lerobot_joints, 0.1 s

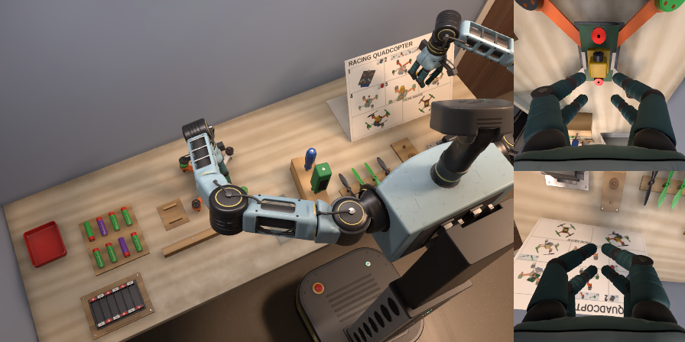R joints 91 68 -77 115 -84 103 132, 423 -279 270, 0 0 -100, -11 99 0, 5, tips 19 -11 131, 19 10 131, -19 10 131, -19 -11 131. L joints 91 64 -109 77 -71 72 0, 496 384 96, -5 -23 -97, 99 -14 -2, 36, tips 18 26 131, 19 -26 131, -19 -26 131, -19 26 131. Torso joints 724. Base. Camera -226 652 1477, 42 -24 -88, -44 -90 3
{"right_j1.pos": 91.4, "right_j2.pos": 67.8, "right_j3.pos": -77.1, "right_j4.pos": 114.7, "right_j5.pos": -83.6, "right_j6.pos": 102.5, "right_j7.pos": 131.5, "right_grip.pos": 5, "right_thumb_x.pos": 18.9, "right_thumb_y.pos": -10.8, "right_thumb_z.pos": 130.8, "right_index_x.pos": 18.6, "right_index_y.pos": 10.5, "right_index_z.pos": 131.1, "right_middle_x.pos": -18.6, "right_middle_y.pos": 10.4, "right_middle_z.pos": 131.0, "right_ring_x.pos": -18.6, "right_ring_y.pos": -10.7, "right_ring_z.pos": 131.1, "left_j1.pos": 90.6, "left_j2.pos": 63.5, "left_j3.pos": -109.3, "left_j4.pos": 76.8, "left_j5.pos": -71.1, "left_j6.pos": 72.2, "left_j7.pos": 0.4, "left_grip.pos": 32, "left_thumb_x.pos": 18.3, "left_thumb_y.pos": 25.7, "left_thumb_z.pos": 131.2, "left_index_x.pos": 18.6, "left_index_y.pos": -26.0, "left_index_z.pos": 130.8, "left_middle_x.pos": -18.6, "left_middle_y.pos": -25.7, "left_middle_z.pos": 130.9, "left_ring_x.pos": -18.6, "left_ring_y.pos": 25.8, "left_ring_z.pos": 131.2, "t1.pos": 724.1, "forward.pos": 0.0, "left.pos": 0.0, "turn_left.pos": 0.0}

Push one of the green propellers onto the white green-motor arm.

{"right_j1.pos": 91.4, "right_j2.pos": 67.8, "right_j3.pos": -77.1, "right_j4.pos": 114.7, "right_j5.pos": -83.7, "right_j6.pos": 102.5, "right_j7.pos": 131.5, "right_grip.pos": 5, "right_thumb_x.pos": 18.9, "right_thumb_y.pos": -10.9, "right_thumb_z.pos": 130.8, "right_index_x.pos": 18.6, "right_index_y.pos": 10.8, "right_index_z.pos": 131.2, "right_middle_x.pos": -18.6, "right_middle_y.pos": 10.1, "right_middle_z.pos": 131.7, "right_ring_x.pos": -18.6, "right_ring_y.pos": -10.3, "right_ring_z.pos": 131.7, "left_j1.pos": 90.8, "left_j2.pos": 63.5, "left_j3.pos": -109.2, "left_j4.pos": 76.8, "left_j5.pos": -71.1, "left_j6.pos": 72.7, "left_j7.pos": 0.4, "left_grip.pos": 32, "left_thumb_x.pos": 18.3, "left_thumb_y.pos": 25.9, "left_thumb_z.pos": 130.4, "left_index_x.pos": 18.6, "left_index_y.pos": -26.2, "left_index_z.pos": 130.8, "left_middle_x.pos": -18.6, "left_middle_y.pos": -25.7, "left_middle_z.pos": 131.0, "left_ring_x.pos": -18.6, "left_ring_y.pos": 25.4, "left_ring_z.pos": 131.2, "t1.pos": 724.1, "forward.pos": 0.0, "left.pos": -0.1, "turn_left.pos": 0.0}
